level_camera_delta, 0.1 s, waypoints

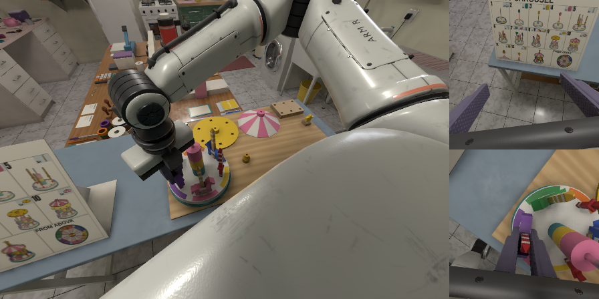R -139 376 202, -9 99 8, 67 0 74, 17. L -433 146 -200, -39 76 51, 80 0 60, 128. Base. Head -37 52. Camera 497, 0 78 62, 100 0 0

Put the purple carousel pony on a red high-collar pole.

R500501501500500500514 L500500499500500500500 B500500500 E501500
